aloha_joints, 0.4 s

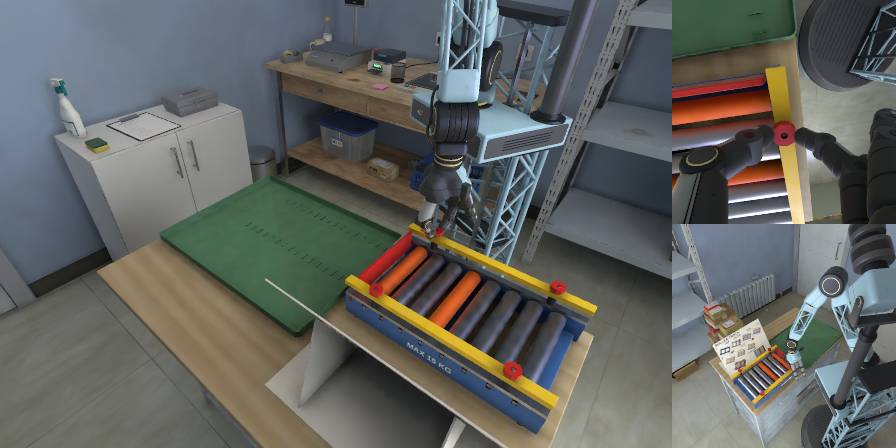R joints -34 28 15 136 -17 20 -133, 344 321 135, -4 -1 -100, -96 -28 4, 22, tips 0 -23 175, 30 106 172, 0 22 177, -30 103 173. Torso joints 625. Base. Camera 860 931 715, -30 -74 -60, -93 38 0
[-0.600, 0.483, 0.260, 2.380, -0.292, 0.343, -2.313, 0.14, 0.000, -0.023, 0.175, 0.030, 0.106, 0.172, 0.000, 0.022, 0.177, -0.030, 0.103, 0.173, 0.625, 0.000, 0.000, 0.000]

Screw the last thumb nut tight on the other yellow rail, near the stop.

[-0.744, 0.461, 0.079, 2.399, 0.042, 0.292, -1.759, 0.05, 0.000, -0.013, 0.172, 0.030, 0.108, 0.170, 0.000, 0.007, 0.172, -0.030, 0.108, 0.170, 0.625, 0.000, 0.000, 0.000]
